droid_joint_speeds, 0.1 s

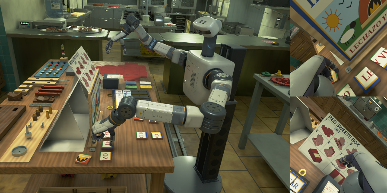R joints 97 62 -59 104 -102 97 -142, 534 -324 280, 0 0 -100, 100 0 0, 96, tips 15 -12 123, 21 106 124, 4 106 125, -13 107 122, -28 104 102. L joints 85 56 -81 76 88 -56 -3, 677 357 66, 1 -1 -100, -93 37 -2, 40, tips 15 -9 125, 15 -85 126, 7 -43 74, -10 -40 66, -21 -39 60. Torso joints 603. Base. Camera 718 1161 667, -24 -87 -43, -97 23 6

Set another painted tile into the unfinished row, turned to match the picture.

[-0.03, 0.02, 0.00, 0.02, 0.00, -0.03, 0.00, 0.00, 0.000, 0.000, 0.000, 0.000, 0.000, 0.000, 0.000, 0.000, 0.000, 0.000, 0.000, 0.000, 0.000, 0.000, 0.000, -0.05, -0.74, 0.17, -1.47, 0.34, -0.14, -1.00, 0.58, 0.000, 0.000, 0.000, 0.000, 0.000, 0.000, 0.000, 0.000, 0.000, 0.000, 0.000, 0.000, 0.000, 0.000, 0.000, 0.012, 0.000, 0.000, 0.00]
